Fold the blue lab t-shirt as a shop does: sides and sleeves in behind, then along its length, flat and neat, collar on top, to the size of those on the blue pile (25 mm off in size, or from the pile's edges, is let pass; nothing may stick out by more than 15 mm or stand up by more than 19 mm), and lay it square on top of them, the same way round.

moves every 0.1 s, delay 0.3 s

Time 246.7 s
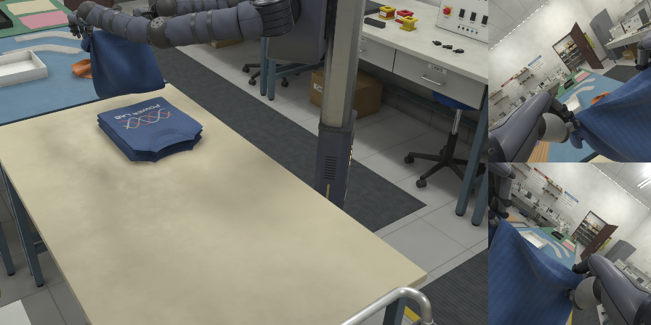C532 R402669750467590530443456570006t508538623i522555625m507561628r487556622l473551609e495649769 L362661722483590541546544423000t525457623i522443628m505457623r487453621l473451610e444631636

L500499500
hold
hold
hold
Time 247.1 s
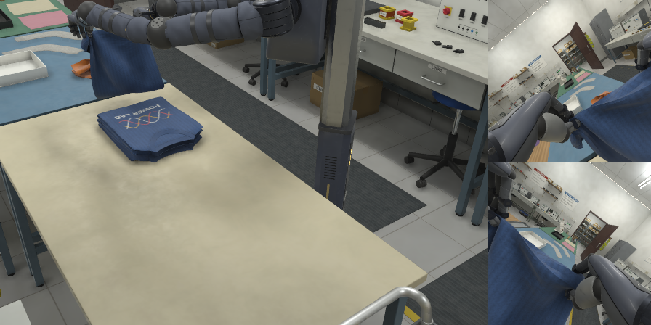C532 R402669750467590530443456569006t508538623i522555625m507561628r487556622l473551609e495649769 L362661722483590541546544423000t525457623i522443628m505457623r487453621l473451610e443631636

hold
hold
hold
hold
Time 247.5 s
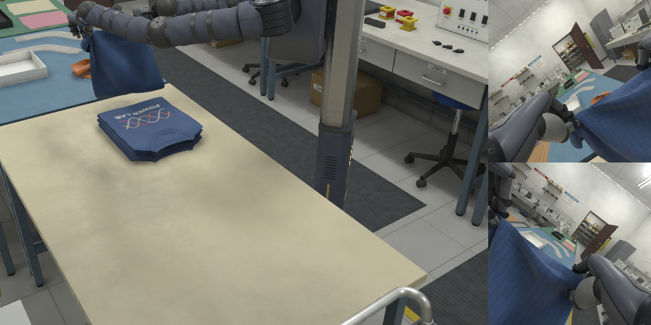C532 R402669750467590530443456569006t508538623i522555625m507561628r487556622l473551609e495649769 L362661722483590541546544423000t525457623i522443628m505457623r487453621l473451610e444631637

hold
hold
hold
hold
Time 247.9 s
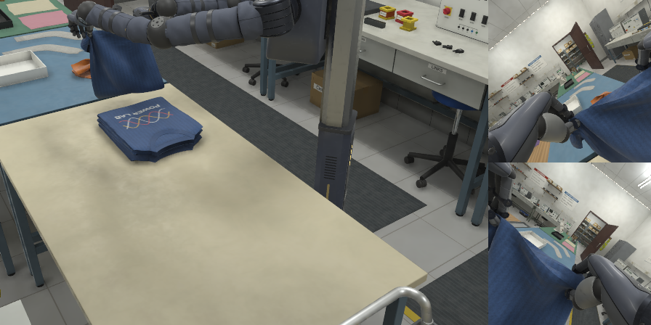C532 R402669750467590530443456569006t508538623i522555625m507561628r487556622l473551609e495649769 L362661722483590541546544423000t525457623i522443628m505457623r487453621l473451610e444631637

hold
hold
hold
hold
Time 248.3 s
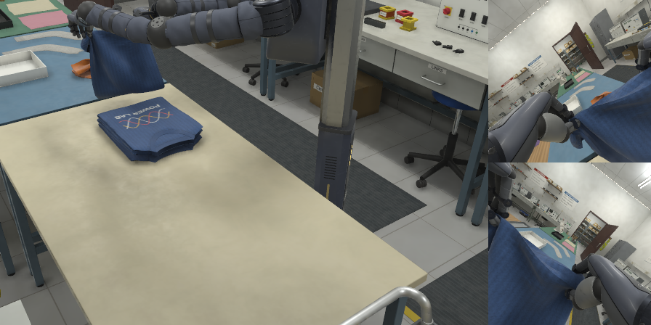C532 R402669750467590530443456569006t508538623i522555625m507561628r487556622l473551609e495649769 L362661722483590541546544423000t525457623i522443628m505457623r487453621l473451610e444631637

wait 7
R498499502499499500500
R496499505499498500500 L501500500500499499500
R494500508499497499500e501494507 L501500500500497499500
R491501510498496499500 L501501500500496500500
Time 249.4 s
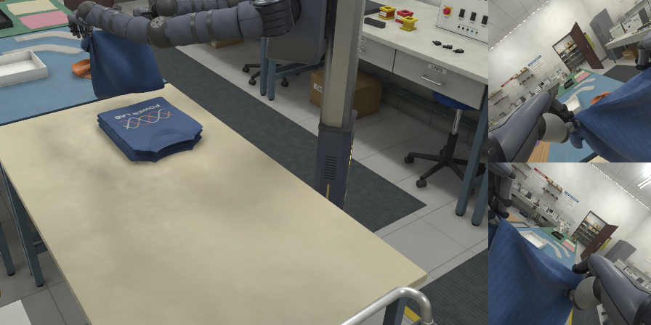C532 R402669750467590530443456569006t508538623i522555625m507561628r487556622l473551609e495649769 L362661722483590541546544423000t525457623i522443628m505457623r487453621l473451610e444631637

R489501514497495499500 L500502500501495500500
R488503515497493499500 L501504500501494499500
R489506513497492499500 L501506500501493499500
R493509509497493499500 L502509500501493499500
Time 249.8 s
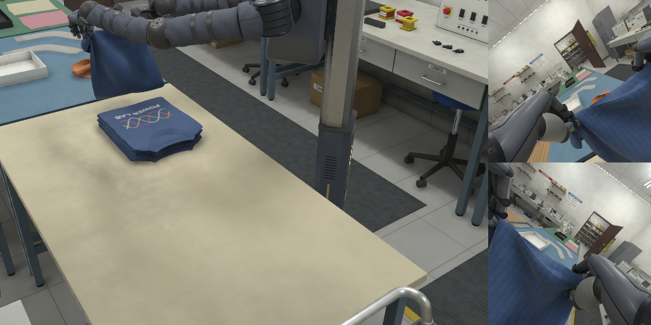C532 R400669753467591527439458568006t508538623i522555625m507561628r487556622l473551609e496647771 L362662722482590540549544424000t525457623i522443628m505457623r487453621l473451610e443632635

R496514505498496500500 L502514500
R497518502499498500500 L502518499500498500500
R498521501500498500500 L501520499500498500500
R500522500 L501520499
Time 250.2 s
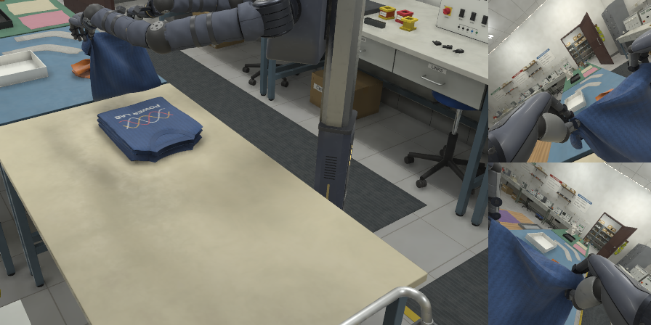C532 R395672758467592519432463563006t508538623i522555625m507561628r487556622l473551609e498647775 L362664722479590539557544430000t525457623i522443628m505457623r487453621l473451610e443633632

R503518497500500500500 L503517497499500500500e501505497
R506513493499501500500 L506514493498502499500
R510508488499502499500e501503498 L507507489499503499500
R513504483499503499500 L508504487499503498500
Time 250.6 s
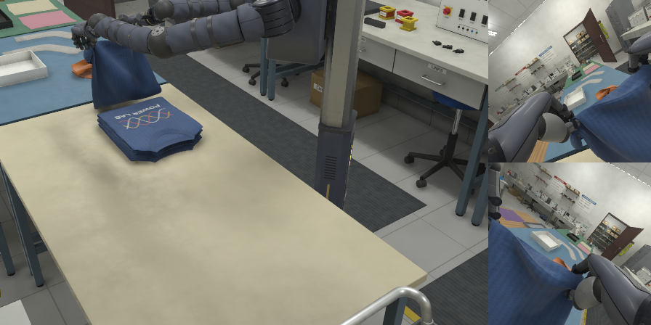C532 R394681759467593518430463561006t508538623i522555625m507561628r487556622l473551609e500650774 L362673721478590539559544432000t525457623i522443628m505457623r487453621l473451610e444638632

R514501482 L507501486499503499500
R514501482499502499500 L508502487498503499500
R514501483499503499500 L508501488498503499500
R513500483499503499500 L508501488498503498500
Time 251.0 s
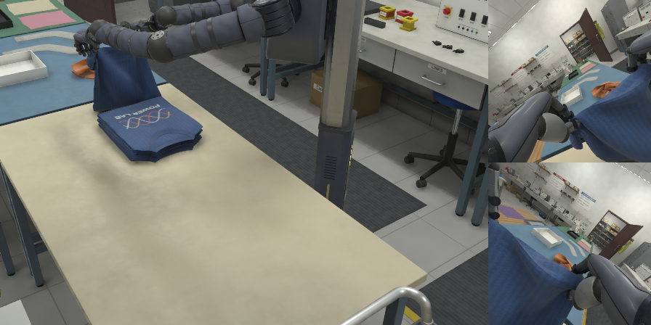C532 R398685754468593517431464563006t508538623i522555625m507560628r487556622l473551609e500652773 L365677718481591538557541429000t525457623i522443628m505457623r487453621l473451610e444639627

R513500483499503499500 L508501487
R513499482499503498500 L509500487499502499500
R514499481499503498500 L509501486498502499500
R514499482498503499500e497502494 L508501487498503498500
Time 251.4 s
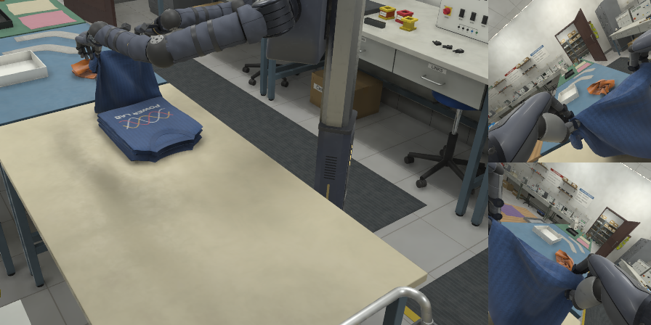C532 R404686747469594517433466566006t508538623i522555625m507560628r487556622l473551609e500655771 L369678712484592536554538425000t525457623i522443628m505457623r487453621l473451610e445640620

R513500483498503499500 L508501488498503498500
R512499483499503498500 L508500488498502498500
R513499482499503498500 L509500488498502499500
R513499482499503499500 L508500487498502499500
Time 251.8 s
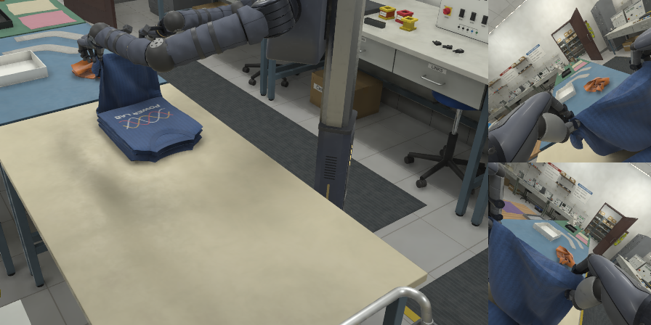C532 R409686739472595517435469569006t508537623i522555625m507560628r487556622l473551609e499657768 L372679706487593534553536423000t525457623i522443628m505457623r487453621l473451610e445640614

R512499484499503499500 L507500489499502499500
R510499487499502499500 L506499491499502499500
R507499491499501499500 L505500494
R504499494499501499500 L503499496
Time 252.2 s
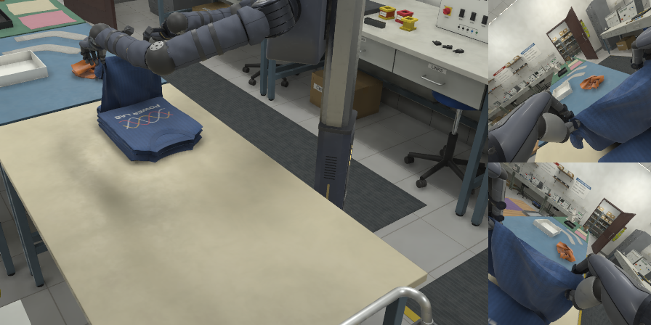C532 R415685731474595516438471573006t508537623i522555625m507560628r487556622l473551609e498659764 L376679701490594532551532420000t525457623i522443628m505457623r487453621l473451610e446640608

hold
R501500499 L501500499500500499500
hold
hold
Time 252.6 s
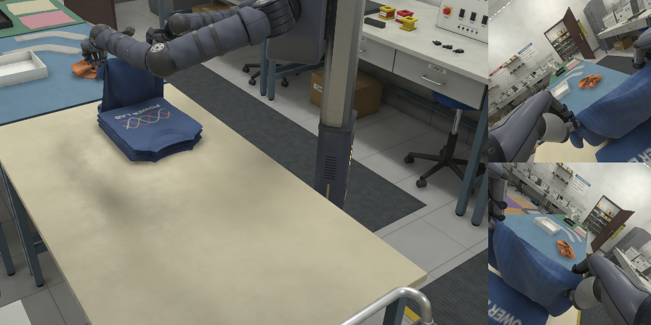C532 R418685727476596515439473574005t508537623i522555625m507560628r487556622l473551609e498660761 L378679698491595531550531419000t525457623i522443628m505457623r487453621l473451610e447640605

hold
L500499500
hold
hold
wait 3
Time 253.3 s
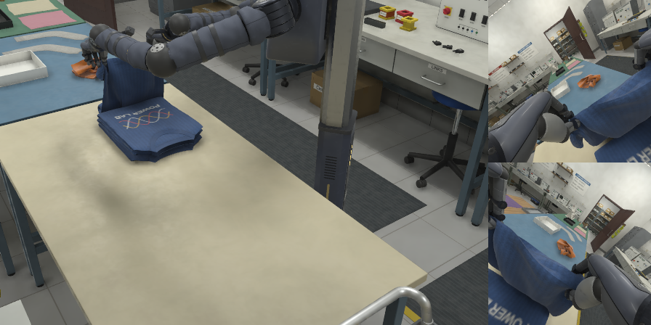C532 R418685727476596515439473574005t508537623i522555625m507560628r487556622l473551609e497660761 L378679698492595531550531419000t525457623i522443628m505457623r487453621l473451610e447640605

hold
R502500497 L502500497499500500500
R505501494499501500500 L505502493
R508502490 L507504489498501499500
R509503488499500499500 L508506486497501498500e502495488
R510505488498500498500 L509506485497501498500e503496486
R509505489e500503496 L509506485497500499500
R509506488498500499500e500502495 L510508487497500499500
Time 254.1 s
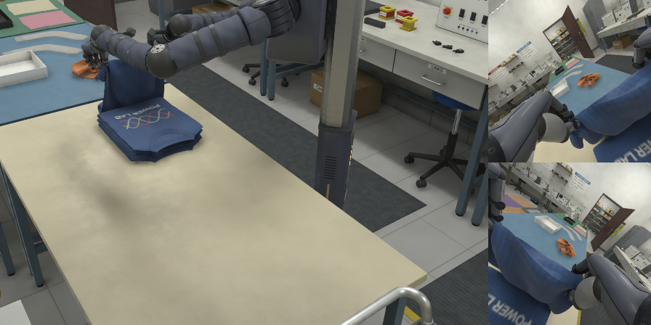C532 R420686724476596515439474575005t508537623i522555625m507560628r487556622l473551609e498661760 L379680695492595529550529418000t525457623i522443628m505457623r487453621l473451610e447640602

R509506488498500499500 L509508487498500498500
R509508488498500498500 L509510487498500498500
R509508489 L509510487498500499500
R508509490498501499500 L508511487498500499500
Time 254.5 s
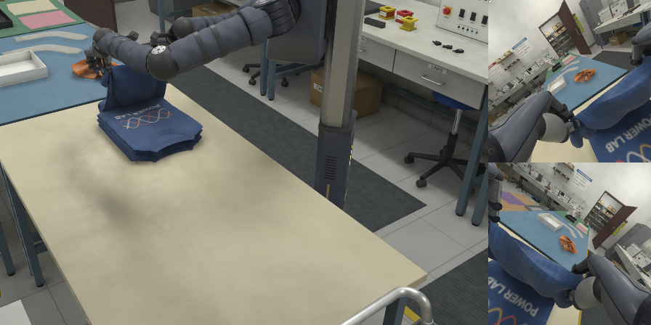C532 R423688719478597512439477576005t508537623i522555625m507560628r487556622l473551609e498662758 L383683689494597525550525417000t525457623i522443628m505457623r487453621l473451610e449639596

R508509490498501499500 L508511488498500498500
R508510490 L508512489498500498500
R508511490499500499500 L508512490498501499500
R507511490498500498500 L507513490498501499500
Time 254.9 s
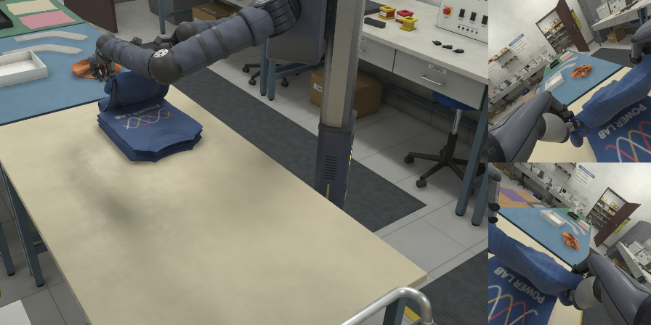C532 R427692714480597510439480576005t508537623i522555625m507560628r487556622l473551609e499665755 L387688683496597523550521416000t525457623i522443628m505457623r487453621l473451610e451640591

R507511491 L507513490498500499500
R506510493499500499500 L506510492498500499500
R504507495 L504507494498500499500
R502503497499500500500 L502504497
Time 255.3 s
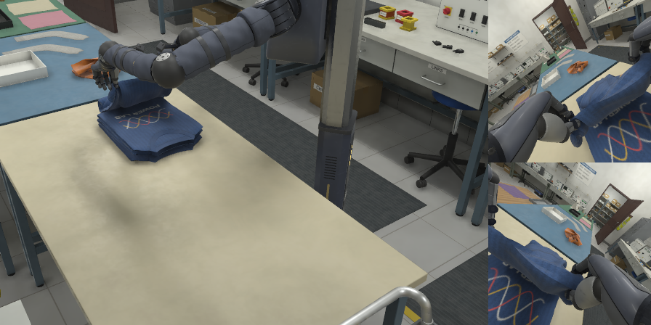C532 R430697710482598508438482577005t508537623i521555625m507560628r487556622l473551609e500668752 L390693678498598520550518415000t525457623i522443628m505457623r487453621l473451610e453641588

hold
hold
hold
hold
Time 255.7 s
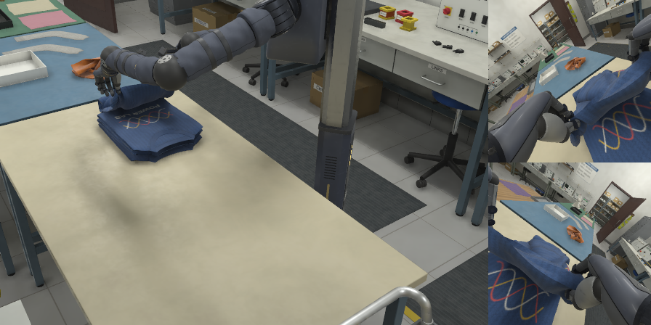C532 R432700707483598507438484577006t508537623i521555625m507560628r487556622l473551609e501670750 L392697676499598517550515415000t525457623i522443628m505457623r487453621l473451610e454642586

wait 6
R502502498 L502502497
R504504495 L504505494
R507507492 L506508491
R508508490 L507509489
R508510490500500499500 L507511488
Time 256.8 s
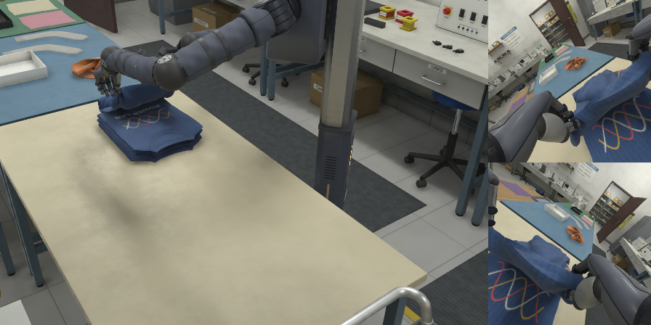C532 R432701707483598507438484577006t508537623i521555625m507560628r487556622l473551609e501670750 L392697675499598517550515415000t525457623i522443628m505457623r487453621l473451610e454642586

R508510490e501503495 L507512488
R507510490 L507513489501499500500
R506510491499500500500 L507513490
R507511492 L507513490
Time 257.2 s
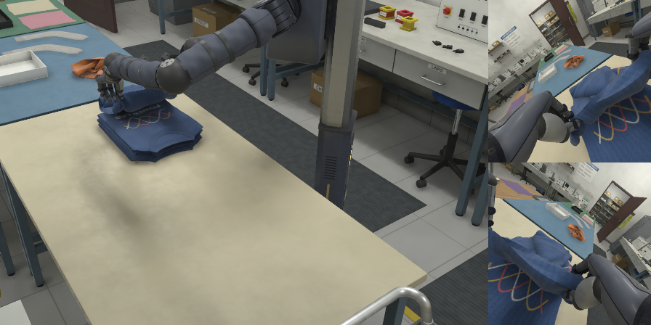C532 R435704703483598507438484577006t508537623i521555625m507560627r487556622l473551609e503672748 L395701671499598517550515415000t525457623i522443628m505457623r487453621l473451610e457643582

R507511492 L507514490
R506512492 L507515490
R505512493 L506515491
R505512494t512541478 L505515492
